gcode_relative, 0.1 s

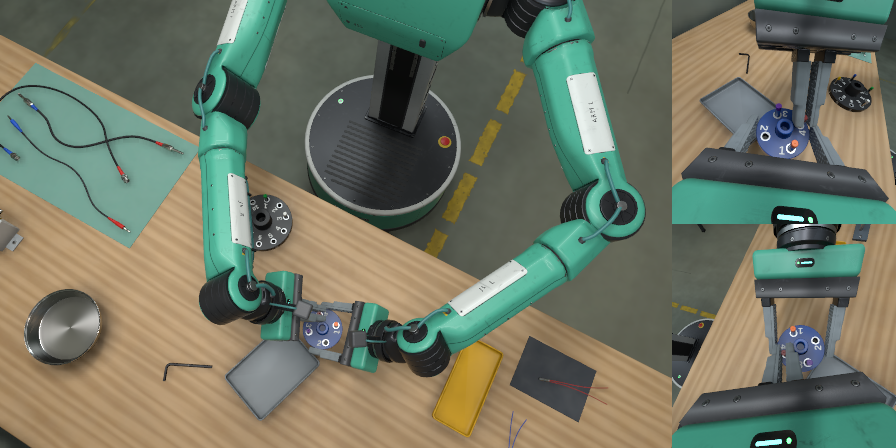R 733 106 924, -23 56 -80, 93 38 0, 7. L 752 125 902, 15 -79 -59, -98 -18 -1, 74. Camera 817 180 1780, -28 -13 -95, -41 91 0

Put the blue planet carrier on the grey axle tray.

T1 G91 G1 X-0.1 Y0.0 Z0.0 A0.2 B-0.3 C0.0 S16.7
T2 G91 G1 X0.0 Y0.0 Z0.0 A0.0 B0.0 C0.0 S64.5
